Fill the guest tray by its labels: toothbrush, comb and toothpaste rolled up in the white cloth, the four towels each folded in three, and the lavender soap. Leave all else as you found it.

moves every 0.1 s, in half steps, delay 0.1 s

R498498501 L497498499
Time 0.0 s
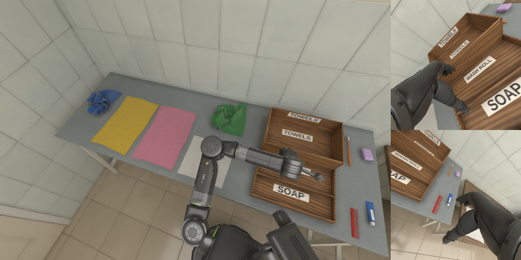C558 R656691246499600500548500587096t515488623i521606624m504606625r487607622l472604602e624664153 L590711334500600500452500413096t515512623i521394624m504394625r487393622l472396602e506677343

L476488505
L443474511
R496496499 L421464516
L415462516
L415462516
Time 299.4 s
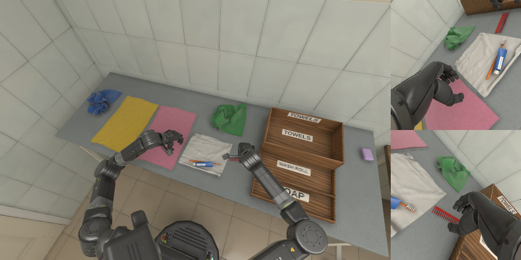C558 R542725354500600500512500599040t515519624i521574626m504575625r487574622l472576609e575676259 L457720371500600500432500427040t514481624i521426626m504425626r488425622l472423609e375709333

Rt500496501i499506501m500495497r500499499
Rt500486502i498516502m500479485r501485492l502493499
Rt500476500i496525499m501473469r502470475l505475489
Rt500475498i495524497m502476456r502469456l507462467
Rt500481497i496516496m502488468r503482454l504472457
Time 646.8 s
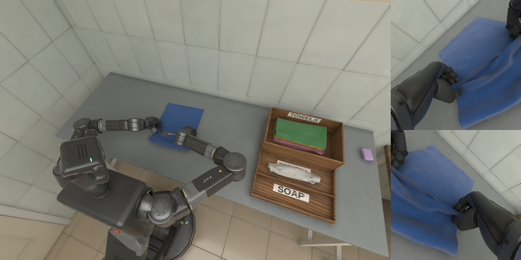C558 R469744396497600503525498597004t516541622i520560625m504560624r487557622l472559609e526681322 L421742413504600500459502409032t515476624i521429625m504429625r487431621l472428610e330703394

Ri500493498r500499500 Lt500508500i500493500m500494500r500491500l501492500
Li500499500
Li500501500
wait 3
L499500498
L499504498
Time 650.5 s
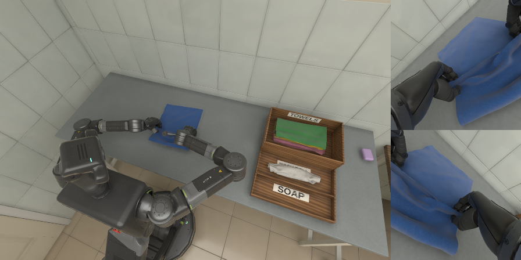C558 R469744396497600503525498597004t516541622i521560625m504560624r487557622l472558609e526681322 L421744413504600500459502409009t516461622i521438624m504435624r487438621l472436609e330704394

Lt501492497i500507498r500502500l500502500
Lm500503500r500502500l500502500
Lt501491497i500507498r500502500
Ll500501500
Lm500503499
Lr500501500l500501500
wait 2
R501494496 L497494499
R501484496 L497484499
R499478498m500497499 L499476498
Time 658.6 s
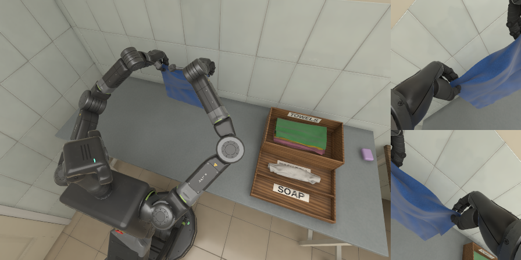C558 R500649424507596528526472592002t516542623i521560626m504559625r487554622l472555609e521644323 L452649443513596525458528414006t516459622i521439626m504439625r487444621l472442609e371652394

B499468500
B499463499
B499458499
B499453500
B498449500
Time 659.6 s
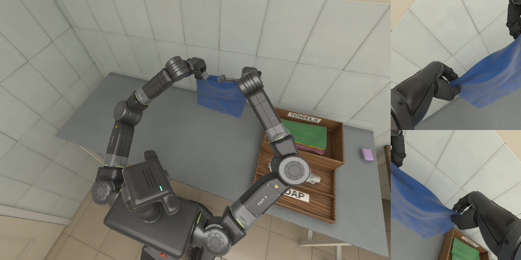C558 R546648405507596528526472592002t516542623i521560626m504559625r487554622l472555609e564644306 L499649424513596525457528414006t516459622i521439626m504439625r487444621l472442609e414652377

R501498497 B498435499
B498433499
B498433500
B498434500
B498434500
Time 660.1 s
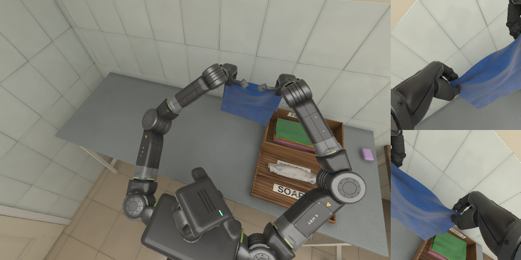C558 R584649390507596528527472592002t516542623i521560626m504559625r487554622l472555609e604644289 L536649408513596525457528414006t516459622i521439626m504439625r487444621l472442609e454652360

B498435500
B498439499
B498441499
B498444500
B498447500
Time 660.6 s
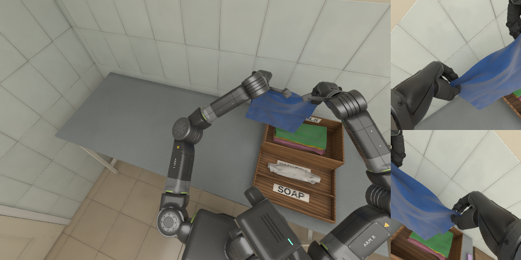C558 R615649377507596528527472592002t516542623i521560626m504559625r487554622l472555609e635644276 L567649395513596525457528414006t516459622i521439626m504439625r487444621l472442609e485652347

B499450499
B499454499
B499459500
B499465500
B499470500
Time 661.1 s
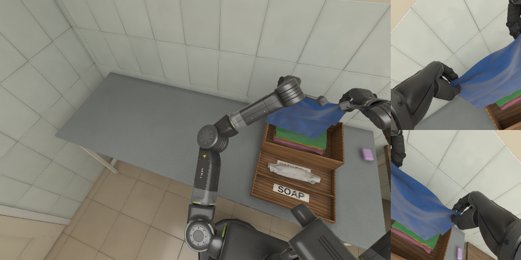C558 R637649368506596528527472592002t516542623i521560626m504559625r487554622l472555609e657644267 L590649386513596525457528414006t516459622i521439626m504439625r487444621l472442609e507652338

B499475500
B499480500
B500486500
B500492500
hold
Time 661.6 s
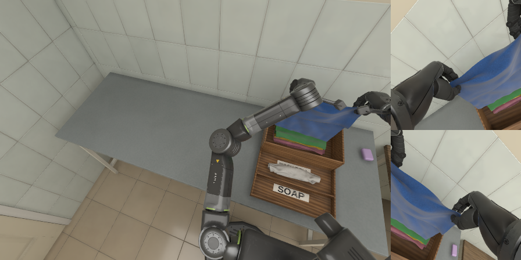C558 R646648364507596528527471592002t516542623i521560626m504559625r487554622l472555609e665644264 L598649382513596525457528414006t516459622i521439626m504439625r487444621l472442609e515652335

hold
hold
hold
hold
hold
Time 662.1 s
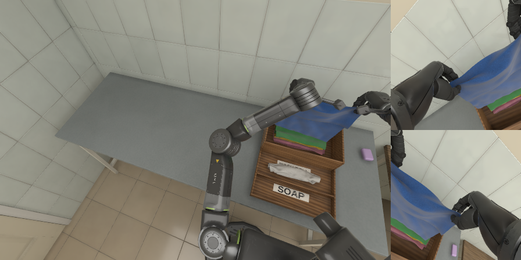C558 R645648364507596528527472592002t516542623i521560626m504559625r487554622l472555609e666644263 L598649383513596525457528414006t516459622i521439626m504439625r487444621l472442609e516652335

hold
hold
hold
hold
hold
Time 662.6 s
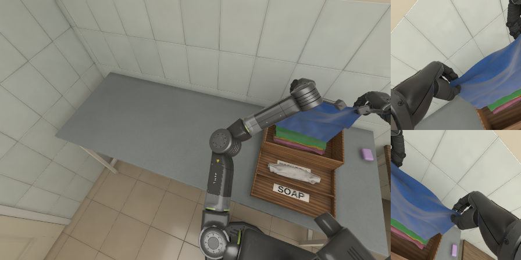C558 R646649364507596528527472592002t516542623i521560626m504559625r487554622l472555609e666644263 L598649383513596525457528414006t516459622i521439626m504439625r487444621l472442609e516652335

hold
hold
hold
R501508496 L501510496
R503518495 L502522493
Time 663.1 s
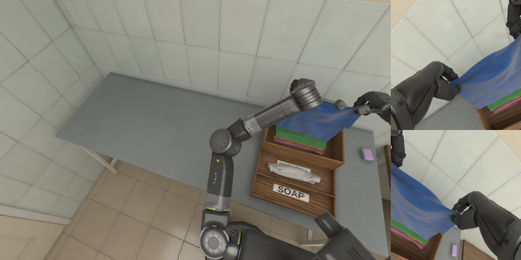C558 R646649364507596528527472592002t516542623i521560626m504559625r487554622l472555609e666644263 L598649383513596525457528414006t516459622i521439626m504439625r487444621l472442609e516652335

R505524494 L504530492
R507522496 L504528492
R505522494 L504528492
R505522494 L503528491
R505524494 L503528491
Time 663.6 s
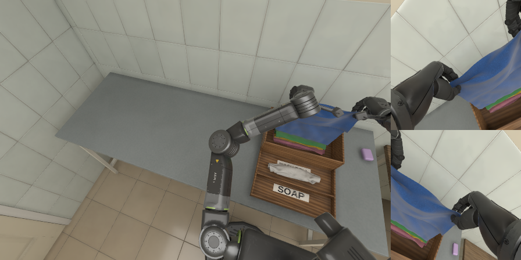C558 R648655363507596528527471592002t516542623i521560626m504559625r487554622l472555609e669648261 L600657381513596525457528414006t516459622i521439626m504439625r487444621l472442609e515657336

R505522494500498500500 L502528493
R505522494 L504526492
R505522494 L504526492499500498500
R505522494 L504528492
R505522494 L502526493
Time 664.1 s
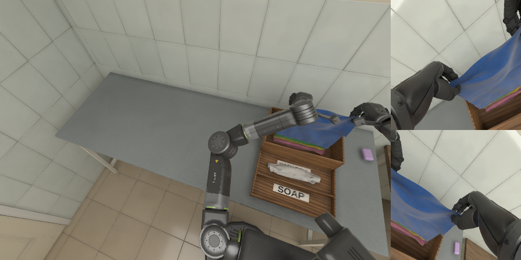C558 R650663362506596528526472592002t516542623i521560626m504559625r487554622l472555609e672652259 L602666379514596525457528414006t516459622i521439626m504439625r487444621l472442609e514663338

R504518499 L503520495
R501514502 L500514500502498499500
R499510503502500499500 L499512503
R499510503 L499512504502500499500
R499510503e500500500 L499512504
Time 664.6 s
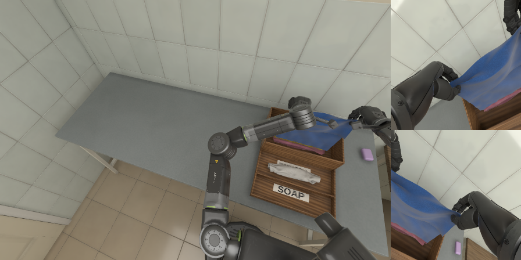C558 R651667363506596528526471592002t516542623i521560626m504559625r487554622l472555609e674655258 L603671379514596526458529414006t516459622i521439626m504439625r487444621l472442609e514666338

R499510504501500497500 L499510504502500499500e496506501
R501508510503500497500 L500508508504500499500e498502501
R504508513504500499500 L502506514e500502500
R505506515504500499500 L504508520503500497500
R503508518504500499500 L506506519503500497500
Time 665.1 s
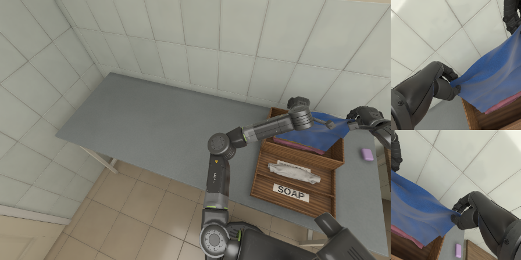C558 R652670366508595530526469591002t516542623i521560626m504559625r487554622l472555609e673656259 L604674383515595528458531415006t516459622i521438626m504439625r487444621l472442609e514667338

R503504518504500499500 L506504519506500498500
R503506516504500499500 L505506517
R505506515506500498500 L503508518504500499500
R505506515 L503506518503500497500
R505506515503500497500 L505508517503500497500
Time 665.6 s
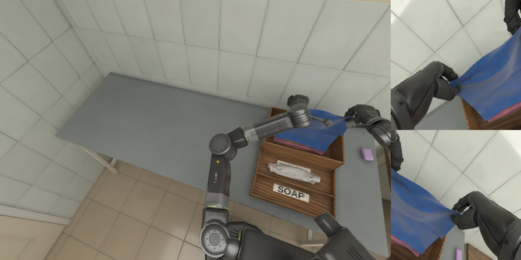C558 R654673370508594534525465590002t516542623i521560626m504559625r487554622l472555609e673657261 L606676388515594531458534416006t516459622i521438626m504439625r487444621l472442609e515668338

R503506518503500497500 L505508517506500498500
R503510518506500498500 L505510517506500498500
R503514516506500498500 L503512516506500498500
R504514513506500498500 L503514516506500498500
R504514513506500498500 L503514516505500496500
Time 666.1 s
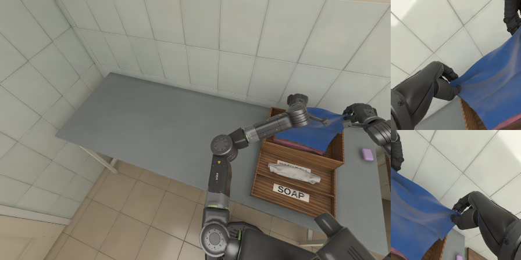C558 R656676376510592537524461589002t516542623i521560626m504559625r487554622l472555609e672661263 L608679394517592535459539417006t516459622i521438626m504438625r487444621l472442609e517671338

R503516516506500498500 L505516515505500496500
R503516516505500496500 L503514516506500498500
R503514516505500496500 L503514516506500498500
R505514515506502498500 L503514516505500496500
R505514515506500498500e496506508 L505516515505500496500
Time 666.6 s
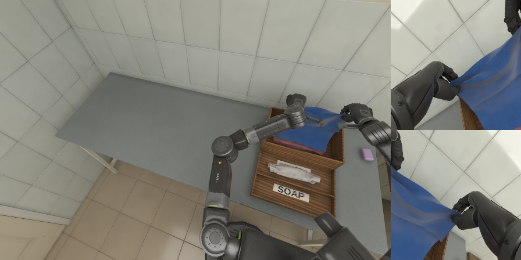C558 R657681380512590541524457587002t516542623i521560626m504559625r487554622l472555609e672663265 L609683398519590538460543419006t516459622i521438626m504438625r487444621l472442609e517674338

R504514513506500498500 L505516515508500498500
R502514514506500498500 L505516515508500498500
R502514514506500498500 L504514513
R500510508 L500506508
L499500503502500499500
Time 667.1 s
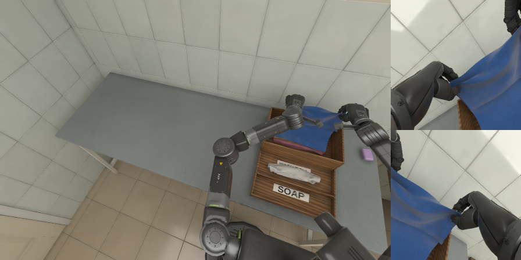C558 R659685385513588545523453585002t516542622i521560626m504559625r487554622l472555609e671666267 L611688402520588542460547421006t516459622i521438626m504438625r487444621l472442609e518678338

R497496499
hold
hold
hold
L496498501
R496496499
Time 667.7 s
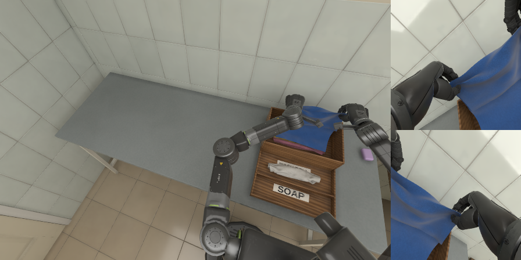C558 R659685385513588545523453585002t516542622i521560626m504559625r487554622l472555609e671666267 L611688403520588543460547421006t516459622i521438626m504438625r487444621l472442609e519678338

L496496499
hold
hold
hold
L497498499
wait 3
R497498499 L497498499
R499504504501500497500 L499502504501500497500
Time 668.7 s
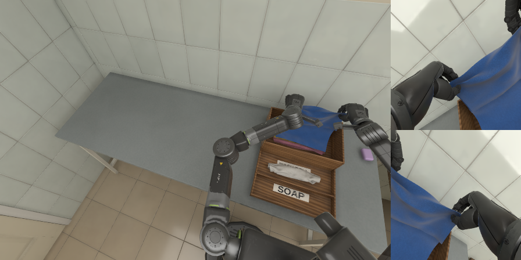C558 R659685385513588545523453585002t516542622i521560626m504559625r487554622l472555609e671666267 L611688403520588543460547421006t516459622i521438626m504438625r487444621l472442609e519678338

R501512510503500497500 L501508510503500497500
R504516513506500498500t500511496 L502512514506500498500
R505516515506500498500 L504514513506500498500
R504514513506500498500 L504512513506500498500e508504498
R502514512506500498500i499489496 L504512511506500498500e508502498
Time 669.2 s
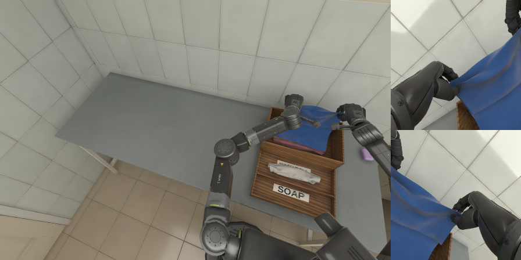C558 R660689389515586548522449583002t516543622i521560626m504559625r487554622l472555609e670669268 L613691406522586546461550423006t516459622i521438626m504438625r487444621l472442609e519680338

R504514513 L502510514506500498500
R502514514503500497500 L502512512503500497500
R502516514505500496500 L502512514505500496500
R504516513506500498500 L504512513
R504514513506500498500 L504512513506500498500
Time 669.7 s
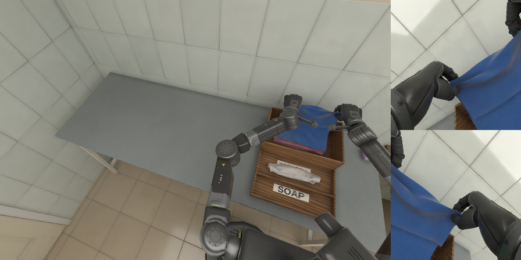C558 R662694393516584552521445581002t516543622i521560626m504559625r487554622l472555609e668673271 L614696411523584549462554425006t516458622i521438626m504438625r487444621l472442609e522682337

R504514511506500498500 L502510512506500498500
R500514508 L500512508504500499500
R499514504504500499500 L499510504503500497500
R499516503 L499512503503500497500
R500516500504500499500 L499512503504500499500
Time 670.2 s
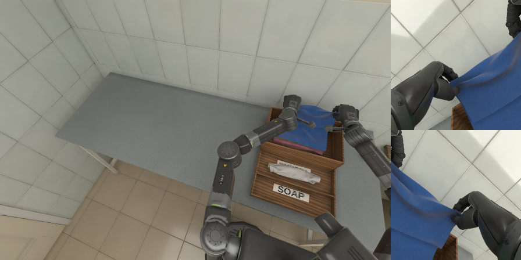C558 R663699396517582555521443579002t516543622i521560626m504559625r487554622l472555609e667677272 L615699414525582552463558427006t516458622i521438626m504438626r487444621l472442609e523685337

R498516501504500499500 L499510503504500499500
R498516501503500497500 L498510501504500499500
R498506501
L497500499
R497496499
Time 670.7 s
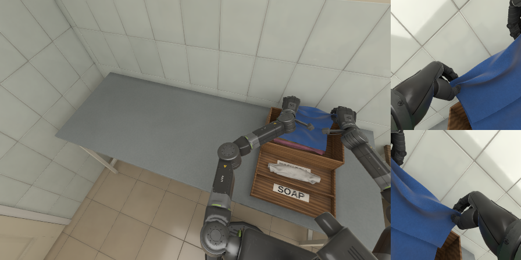C558 R663702396518580557520441578002t516543622i521560626m504559625r487554622l472555609e667680272 L616702414525581554463559428005t516458622i521438626m504438626r487444621l472442609e523686336

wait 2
R496502495 L496500495
R495506491 L495504489
R495506489 L492508488
R495504489 L491506486
R491506486498500501500e506498492 L491506484
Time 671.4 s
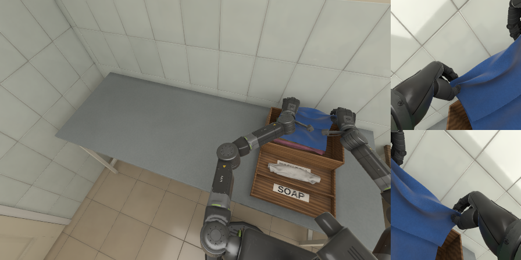C558 R663704395518580557520441578002t516543622i521560626m504559625r487554622l472555609e668681271 L615703413525581554463559428005t516458622i521438626m504438626r487444621l472442609e521688337

R490506482e508496491 L490506482498500501500
R490504480498500501500 L490506480496500501500
R492504480496500501500 L490506480496500501500
R492506480 L490506480
R492506481496500501500 L492506480498500501500e488498502
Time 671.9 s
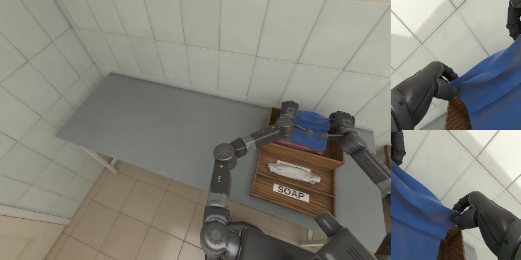C558 R661706391517582555521442579002t516543622i521560626m504559625r487554622l472555609e671681268 L613705408524582552463558427006t516458622i521438626m504438626r487444621l472442609e518690337

R492508481496500501500 L492506481496500501500e492498502
R491508484496500501500 L491506484494500502500e494502500
R491510484496500501500 L491510484494500502500e496506499
R491506486496500501500 L491508484496500501500e494504500
R493510483494500502500 L493512483496500501500
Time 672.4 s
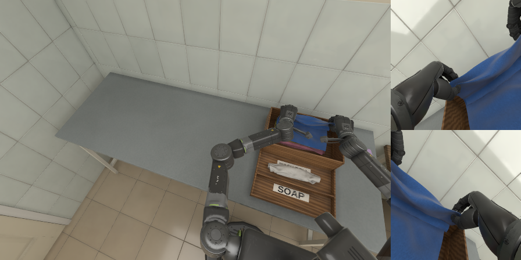C558 R660709386516584552521446581002t516543622i521560626m504559625r487554622l472555609e673681265 L611708404523584549462554425006t516458622i521438626m504438626r487444621l472442609e515690338

R493508483494500502500 L493510485496500501500
R493508485496500501500 L493510483496500501500
R491508486496500501500 L491508484496500501500
R491510486496500501500 L491510486494500502500
R493510485494500502500 L492510488
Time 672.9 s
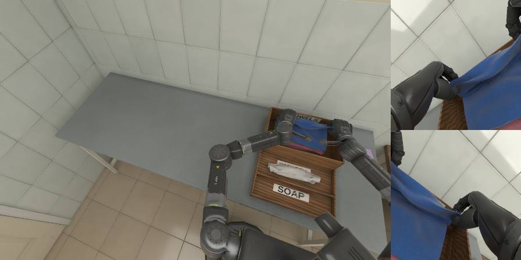C558 R658712383515586549522449583002t516543623i521560626m504559625r487554622l472555609e674681264 L610711400522586546461551423006t516458622i521438626m504438626r487444621l472442609e513692338

R493510485 L493510485496500501500
R494508487496500501500 L493510485496500501500
R492510488495500504500 L493510485494500502500
R492510488 L493510485
R491510486496500501500 L493510485496500501500
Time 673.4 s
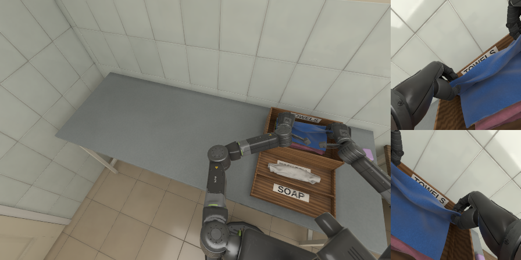C558 R657715379513589545523454585002t516543623i521560626m504559625r487554622l472555609e675682262 L608715396520588542461547421006t516459622i521438626m504438625r487444621l472442609e511694338

R493508485496500501500 L492512488495500504500
R494508487494500502500 L492512488495500504500
R494512487494500502500 L494510487494500502500
R494512487494500502500 L494512487494500502500
R494512487494500502500 L492512488494500502500
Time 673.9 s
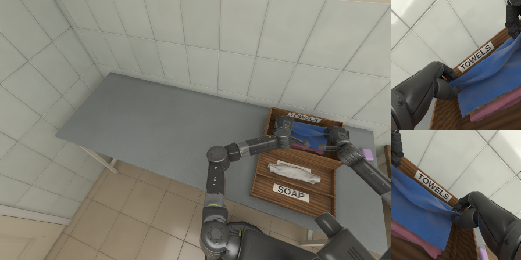C558 R656718376512590541524457587002t516542623i521560626m504559625r487554622l472555609e675683261 L607719393519590538460543419006t516459622i521438626m504438625r487444621l472442609e511695337

R494510487494500502500 L492512488494500502500
R492510488494500502500 L494510487494500502500e496498501
R493506492 L495506491
hold
hold
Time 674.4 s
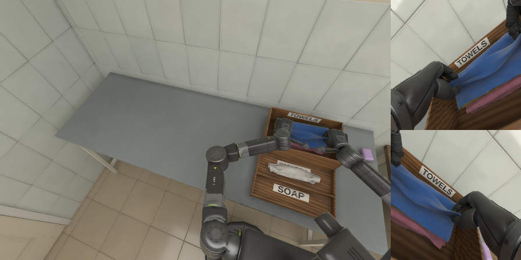C558 R654722373510592537525462589002t516542623i521560626m504559625r487554622l472555609e676683260 L606722390517592534459538417006t516459622i521438626m504438625r487444621l472442609e510695338

hold
R497498497498500501500t501509496i500491497m500496498l500501500 L499498496498500501500t500491497i499509497r500499500l500499500
R496498493496500501500t500502499i500494498m500498499r500503500l500503500 L496498493496500501500t500499499i499505498m501502499r500497500l500496500
R495496491494500502500t499489501i500504499m500506500r500507499l500511500 L495498491496500501500t499511502i500497500m500496500r500491500l500493500
R495496491t499491502i500501500m500502500r500507500l500506500 L493498492496500501500t499510502i500499500m500498500r500493500l500493500
R495496491496500501500t499485501i500507500m500508500r500508500l500509500e500488500 L495496491496500501500t499515502i500493500m500492500r500490500l500492500
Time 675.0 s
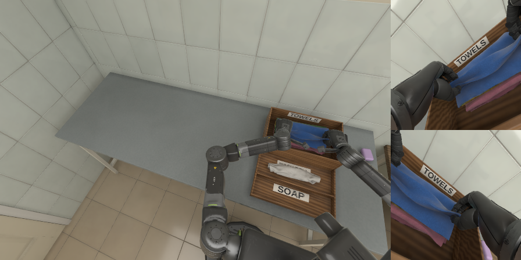C558 R654722372509593534525465590008t516537623i521560625m504561625r487558621l472561609e676682260 L606722389516593532459536416013t516464623i521437625m504437625r487439621l472437609e510695338

R495496491494500502500t500493501i500503500m500502500l500503500 L495496491496500501500t500506501i500497500m500498500r500497500l500496500
R495494491494500502500t500492500i500507500m500507500r500509500l500508500 L495496491494500502500t500508500i500493500m500494500r500493500l500493500
R495498491492500502500t500499500i500502500m500501500r500504500l500503500 L495498491490500503500t500501500i500499500m500499500r500498500l500497500
R496496493490500503500t500494500i500507500m500507500r500508500l500508500 L496496493490500503500t500506500i500494500m500494500r500493500l500493500
R496494493490500503500t500498500i500502500m500502500r500502500l500502500 L496494493493500504500t500501500i500499500m500499500r500499500l500498500
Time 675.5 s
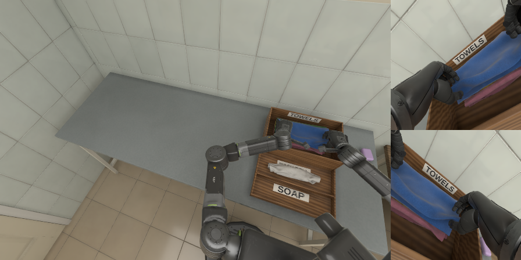C558 R653722370507595529526470592026t515526624i521567625m504567625r487568622l472570609e676679260 L605722387514596526458530414030t515476624i521431626m504431625r487430621l472429609e510694338

R496494493491500505500t500493500i500507500m500507500r500507500l500507500 L496494493493500504500t500507500i500493500m500493500r500494500l500493500
R496494495493500504500t500498500i500502500m500502500r500502500l501502500 L496494495490500503500t500501500i500499500m500499500r500499500l500499500
R497494499492500502500t500493500i500507500m500507500r500507500l501507500 L497494497490500503500t500507500i500494500m500493500r500493500l500494500
R496492499492500502500t500498500i500502500m500502500r500502500l500502500 L497494499490500503500t500501500i500499500m500499500r500498500l500499500
R497492499492500502500t500493500i500507500m500507500r500507500l500507500 L498492501492500502500t500507500i500493500m500493500r500493500l500493500
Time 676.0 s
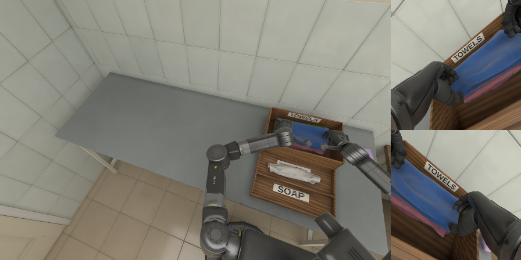C558 R653721368504597522526477594038t515520624i521574625m504574625r487574622l473576610e676678261 L605721385511597519457522412040t515480625i521426626m504426625r487425622l472423609e511692338

R497492499494500502500t500489500i500510500m500510500r500510500l500510500 L498492501t500510500i500490500m500490500r500490500l500490500
R498488501t500487500i500512500m500512500r500512500l500511499 L497488499498500501500t500512500i500488500m500488500r500489500l501491500
R497486499t500491500 L497486499m500492500
R499488498l500502499 Ll500497499
hold
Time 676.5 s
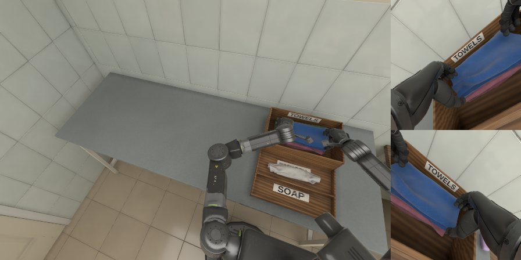C558 R653719368503598518527482595065t515507624i521587625m504587625r487588622l473588610e675676262 L604719386510598515457518411066t515493625i521413626m504412625r487412622l473412609e512690338

hold
R497498499
R497496499 L497496497
R497486499 L497484497
R497472499 L497472499
R497466499 L497468499
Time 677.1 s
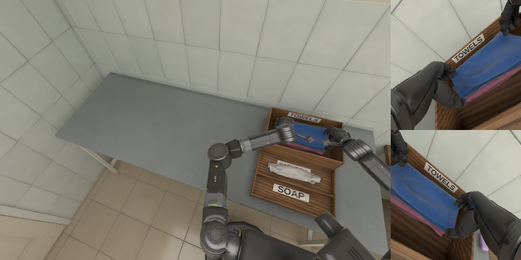C558 R653717368503598518527482595068t515505624i521588625m504588625r487589622l473587610e675676262 L604717386510598515457518412068t515495625i521412626m504412625r487412622l472411609e512690338

R497468499 L497468499
R497470499 L497468499
R496470499 L497470499
R496478499 L497480499
hold
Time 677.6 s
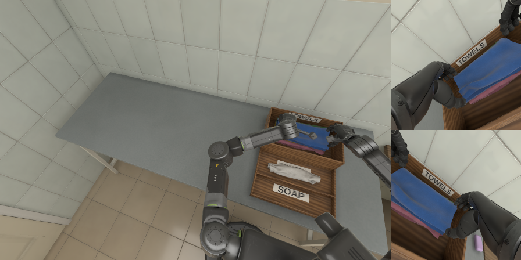C558 R653709368503598518527482595068t515505624i521588625m504588625r487589622l473587610e675672263 L604710385510598515457518411068t515495625i521412626m504412625r487412622l472411609e513686339

hold
hold
L499506504494500502500t500496500i500504500m500505500r500505500l500504500
L501514510489500504500t500493500i500507500m500508500l500506500
L502516512487500506500t500498500i500501500m500503500r500505500l500504500
L502516512489500505500t500495500i500502500m500501500r500505500l500503499
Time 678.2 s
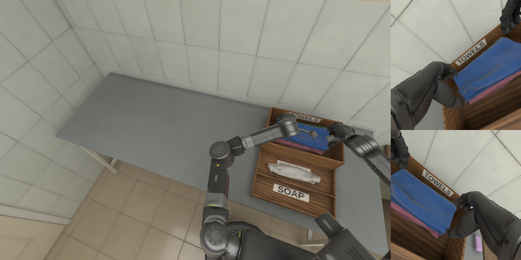C558 R653709368503598518527482595068t515505624i521588625m504588625r487589622l473587610e674672263 L605712387508599510457512411059t515490625i521417626m504417625r487416622l473416610e516685338

L502516512489500504500t500499500i500502500m500502500r500502500l500498499
L499516511489500504500t500493500i500509500m500509500r500505500l500504500
L498516507492500502500t500490500i500511500m500511500r500505500e512496498
Re499494503 L499516503t501494500i500502500m500501500l500505500
L497516499t500500499i500502500m500501500r500502500l500500499
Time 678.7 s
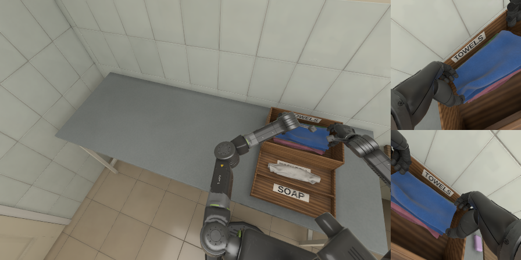C558 R653709368503598518527482595068t515505624i521588625m504588625r487589622l473587610e674673263 L605716389504600501456503410046t515484625i521423626m504424625r487422622l473419610e520685337

L497514499t500498500i500503500m500502500r500504500l500503500
L498514501t500496499i500505499m500503499l500504500
L498516501t501488499i500507499m500504499
L497516499t500498500i500501500m500501500
L497516499t500497500i500502500m500502500
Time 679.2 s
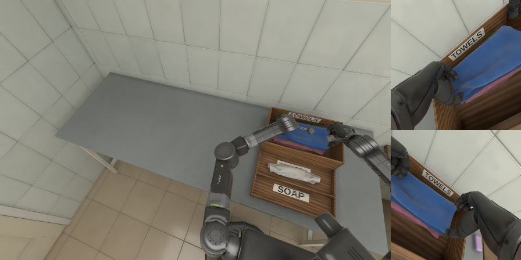C558 R653709368503598518527482595068t515505624i521588625m504588625r487589622l473587610e675672262 L606722390504600501456503410032t516475624i521430625m504427625r487427622l473425609e520688337

L497516499t499504501i500498501m500500501
L497514499i500498500
L496508495i500498500
L493502490
L492498488
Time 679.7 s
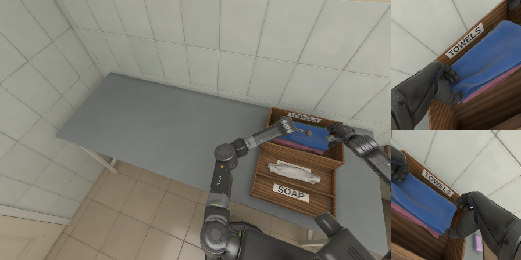C558 R653709368503598518527482595068t515505624i521588625m504588625r487589622l473587610e675672262 L605726389505600501456503410036t515478625i521428625m504428626r487427622l473425609e519690337

L492498488
L494498487
L494498487
L494498487
L492498488
